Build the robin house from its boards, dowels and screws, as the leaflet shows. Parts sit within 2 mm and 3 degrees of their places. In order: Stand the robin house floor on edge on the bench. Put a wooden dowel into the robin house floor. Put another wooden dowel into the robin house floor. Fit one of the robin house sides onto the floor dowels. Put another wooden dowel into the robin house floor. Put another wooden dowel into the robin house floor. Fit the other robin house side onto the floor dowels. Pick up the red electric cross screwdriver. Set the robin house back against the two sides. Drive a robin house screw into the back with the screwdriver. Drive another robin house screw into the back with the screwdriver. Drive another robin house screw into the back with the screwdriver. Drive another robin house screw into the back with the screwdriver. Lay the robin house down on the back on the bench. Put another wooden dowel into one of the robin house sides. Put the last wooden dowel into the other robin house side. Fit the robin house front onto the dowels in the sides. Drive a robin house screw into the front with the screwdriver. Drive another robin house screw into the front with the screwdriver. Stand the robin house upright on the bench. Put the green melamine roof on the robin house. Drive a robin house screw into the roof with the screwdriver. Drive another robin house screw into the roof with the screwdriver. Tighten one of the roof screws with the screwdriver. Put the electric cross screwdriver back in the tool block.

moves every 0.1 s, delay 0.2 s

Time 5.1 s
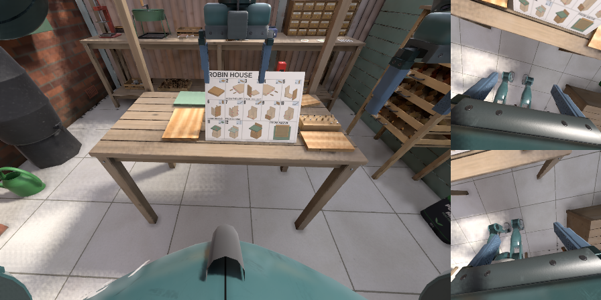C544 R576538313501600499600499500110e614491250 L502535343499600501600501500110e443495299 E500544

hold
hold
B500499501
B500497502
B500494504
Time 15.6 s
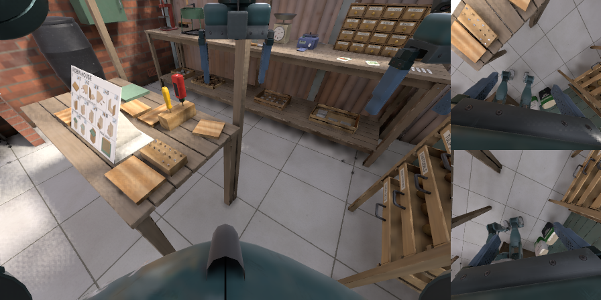C544 R576538313500600499600500500110e614491250 L502535343500600501600500500110e443495299 E500544

B511491534
B515488547
B519485558
B522482567
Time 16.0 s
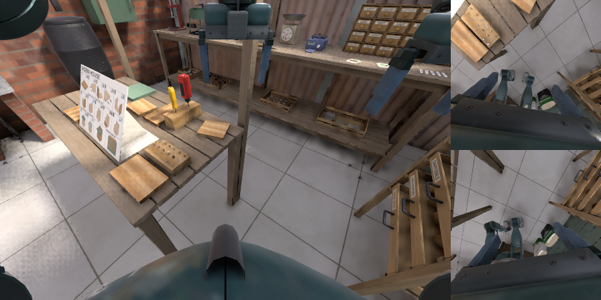C544 R576538313501600500600499500110e614491250 L502535343500600501600500500110e443495299 E500544

B524481572
B526480577
B526480578
B525481578
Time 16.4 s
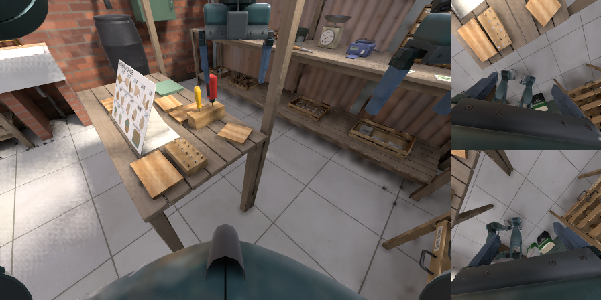C544 R576538313501600499600499500110e614491250 L502535343500600501600500500110e443495299 E500544

B524482573
B522483568
B519485559
B515487549
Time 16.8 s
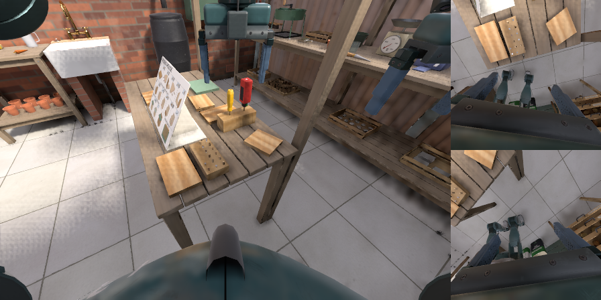C544 R576538313501600499600499500110e614491250 L502535343500600501600500500110e443495299 E500544

B512490537
B508494523
B504497511
hold
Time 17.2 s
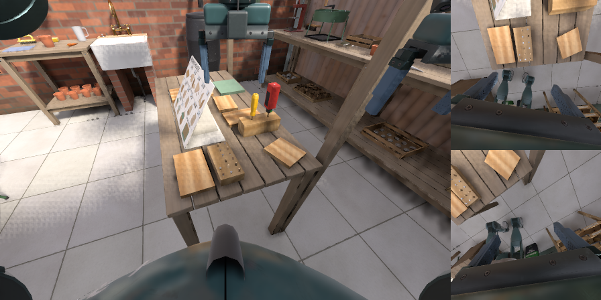C544 R576538313501600499600499500110e614491250 L502535343500600500600500500110e443495298 E500544

hold
hold
hold
R499501495503500499472
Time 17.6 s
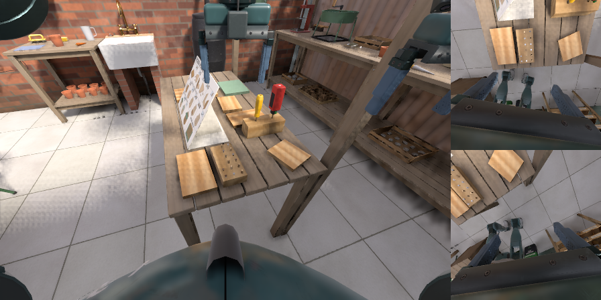C544 R576538313501600499600499500110e614491250 L502535343500600501600500500110e443495299 E500544

R498501488506501499500
R496501479512502501500
R495502474516502504500
R493504475519503510500
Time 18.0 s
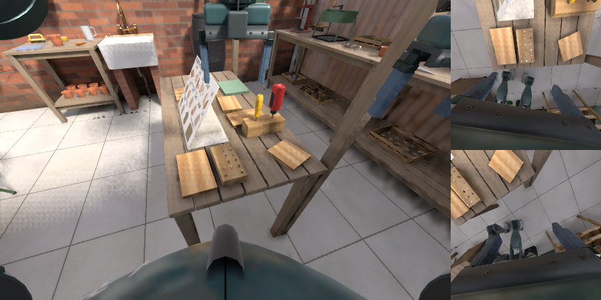C544 R575538310501600504600499500100e616493247 L502535343500600501600500500110e443495299 E500544

R492505481518503516500
R490508492513504523500
R490512502508506527500
R490516510502509528500
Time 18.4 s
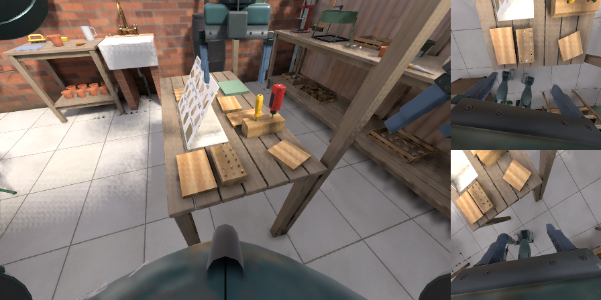C544 R572540301489595529599513497082e628514236 L502535343500600501600500500110e443495299 E500544

R490519516497511528500
R491525522491514525500
R492529525487516520500
R492530525484517514500e502496495
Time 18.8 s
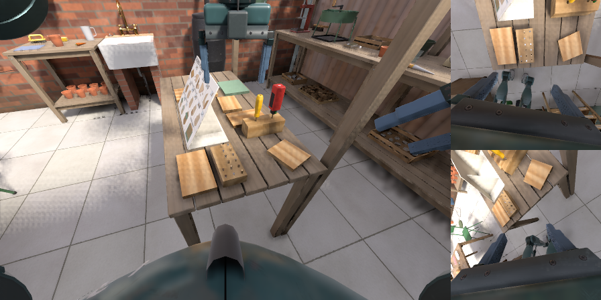C544 R568546304457582538585551487082e631550243 L502535343500600501600500500110e443495299 E500544

R493529524484517509500e505471496
R496527522485516506500e505471499
R498523519487514504500e497506517
R497519516489512503500e491527527
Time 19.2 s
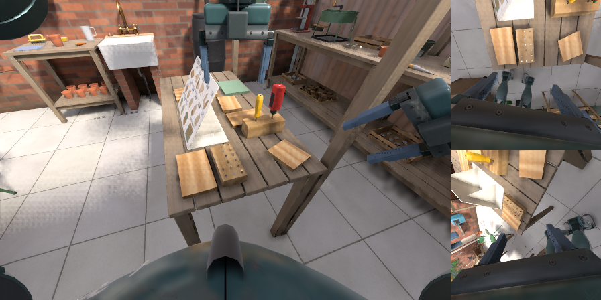C544 R564558314447578532565562457082e631551243 L502535343500600501600500500110e443495299 E500544

R495517515490511502500e491524525
R496518515490511502500
R496525520487515502500
R496532526483521502500
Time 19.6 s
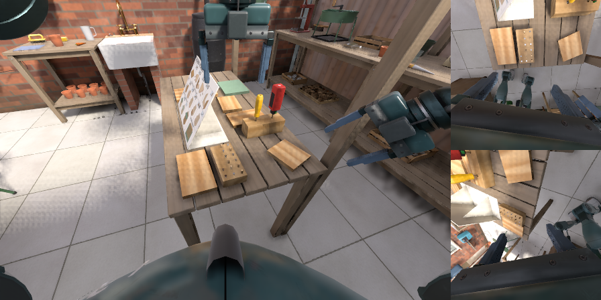C544 R562567321449581528552555435082e628556251 L502535343500600501600500500110e443495298 E500544

R495535531481525501500
R495535534481527500500
R496533537482529499500
R498530539484529497500
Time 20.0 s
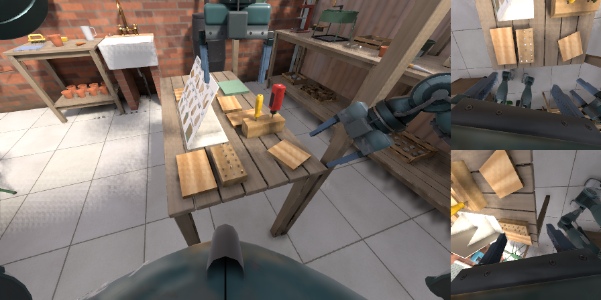C544 R560578332454586523530539413082e623564262 L502535343500600501600500500110e443495298 E500544

R500528539485529496500
R500527538486530495500
R501526537487530493500
R501525536488530491500
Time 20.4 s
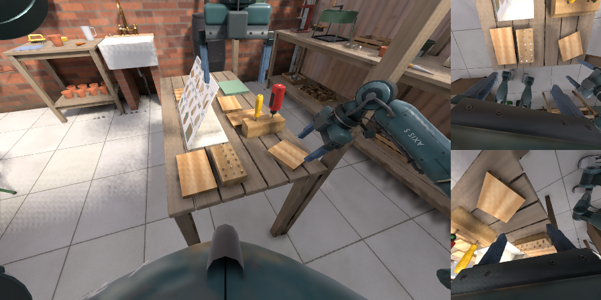C544 R559591348465592517491515402082e612569277 L502535343500600501600500500110e443495299 E500544

R501524534489530490500
R502523532489529490500
R502522528490527490500
R501522523491524491500
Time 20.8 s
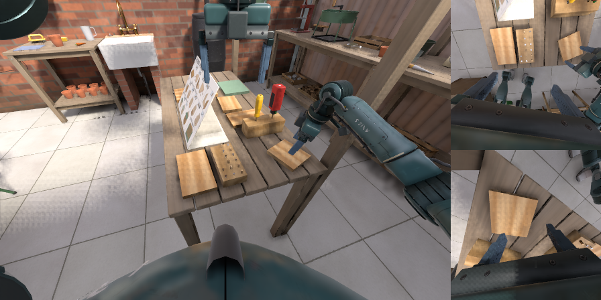C544 R559602363483598511451501413082e598569291 L502535343500600501600500500110e443495299 E500544

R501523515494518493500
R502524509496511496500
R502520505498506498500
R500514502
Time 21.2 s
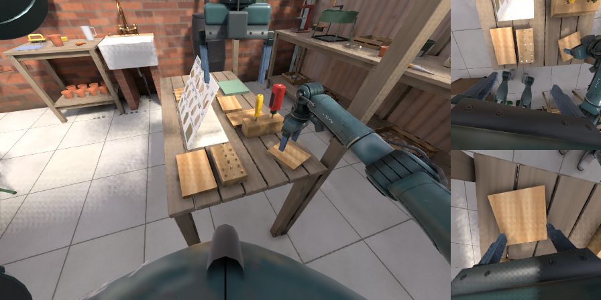C544 R559611373498600502424500434082e584566301 L503535343500600501600500500110e443495298 E500544

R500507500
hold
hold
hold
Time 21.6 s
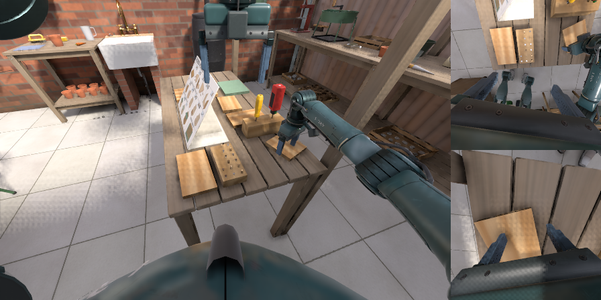C544 R559617374500600500421500439082e581567303 L502535343500600501600500500110e443495299 E500544

R500496499
R500491497
R500485491e508503495
R500483483
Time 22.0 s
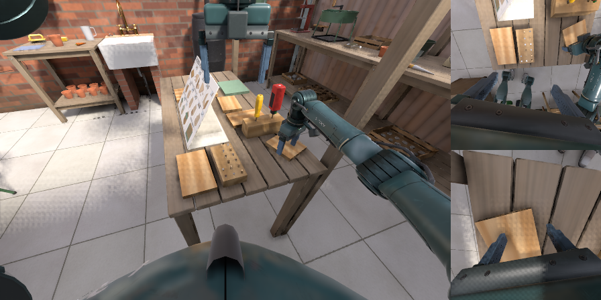C544 R559616374500600500421500439082e581567302 L502535343500600501600500500110e443495299 E500544

R500486474
R500492470
R500496475
R500499483
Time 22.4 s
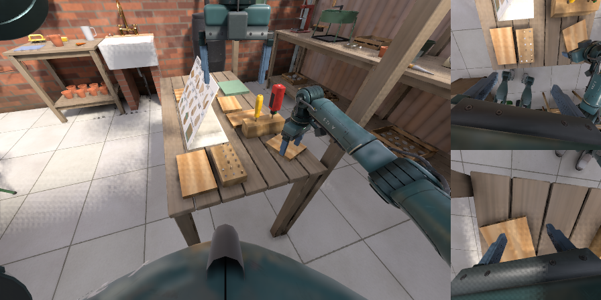C544 R559610366500600500421500439082e587569299 L502535343500600501600500500110e443495299 E500544

R500500491
hold
hold
hold
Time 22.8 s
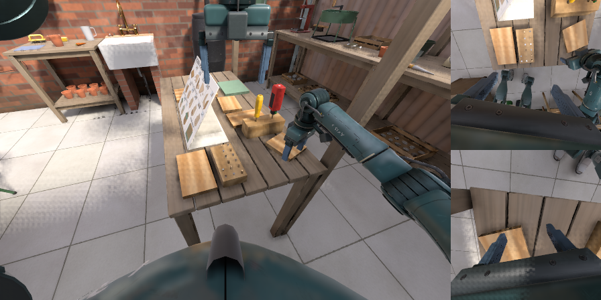C544 R560610359500600500421500439082e593572294 L502535343500600501600500500110e443495299 E500544

B501502502
B504509509
B507518517
B510525524
B511526526
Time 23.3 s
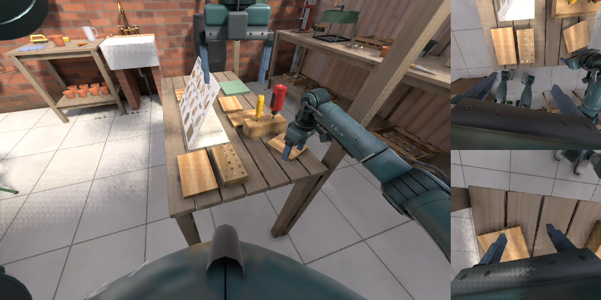C544 R559610360499600500421500439082e592572294 L502535343499600501600501500110e443495299 E500544

B510523523
B506516516
B503507507
hold
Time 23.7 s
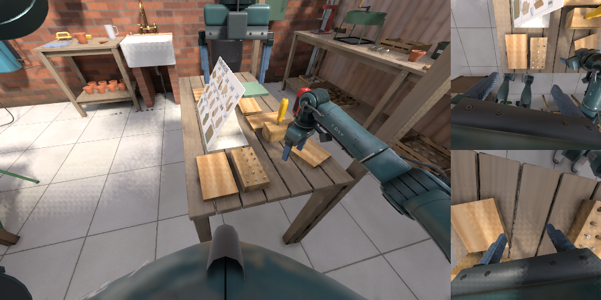C544 R560610359500600500421500438082e593572294 L502535343500600501600500500110e443495298 E500544

hold
hold
hold
hold
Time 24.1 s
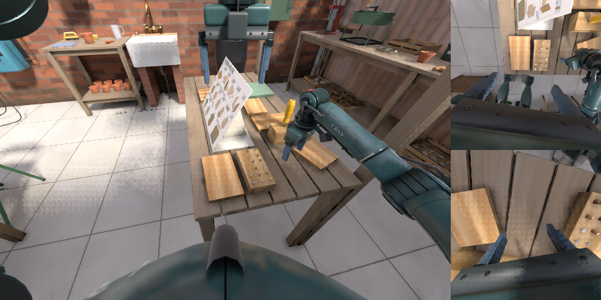C544 R559610360500600500421500439082e593572294 L502535343500600500600500500110e443495299 E500544

hold
R507500501
R515499502500499499500
R527499505500498499500
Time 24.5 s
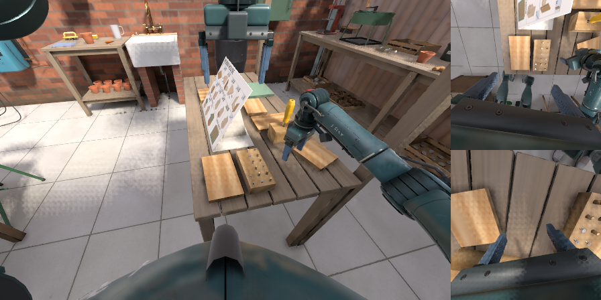C544 R559610360500600500421500439082e593572294 L502535343500600501600500500110e443495299 E500544

R537499506499499499500
R546499508
R551499509500502500500
R549503508500503500500
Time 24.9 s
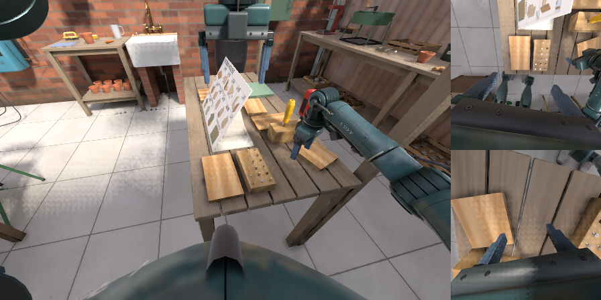C544 R570610361501600499422500437082e596570293 L502535343500600501600500500110e443495299 E500544

R542506507501504501500
R530511506
R518515503501502500500
R507515501
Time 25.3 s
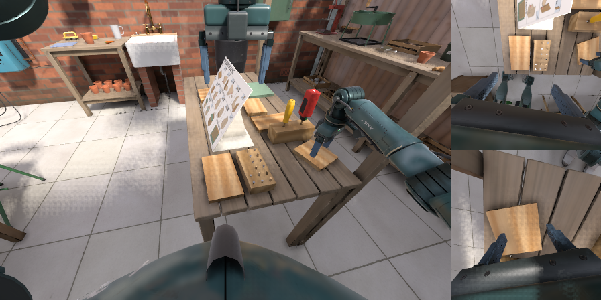C544 R590611365500600499420499440082e600566292 L502535343500600501600500500110e443495299 E500544

R502511500
R500505500
hold
hold
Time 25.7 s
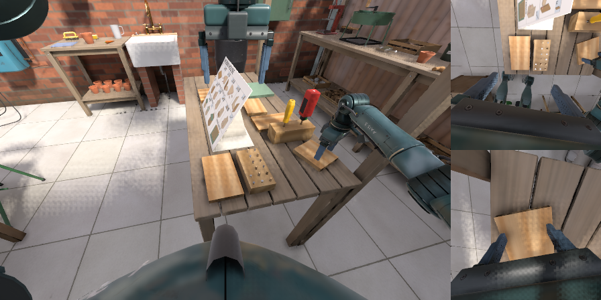C544 R594616366500600500419500442082e601566291 L502535343500600501600500500110e443495299 E500544

R500501500
R502508498500501500500
R504516495
R504517495500501500500
R501515498
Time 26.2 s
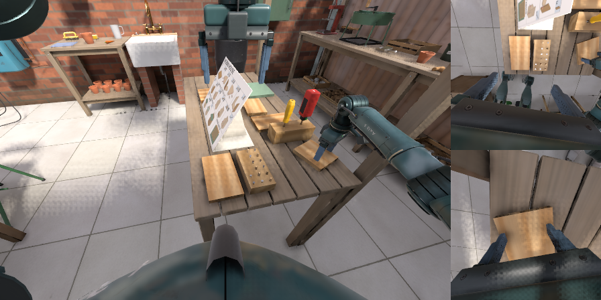C544 R595618366500600500419500442082e601567291 L502535343500600501600500500110e443495299 E500544

R501517498
R501519498
R501520498
hold
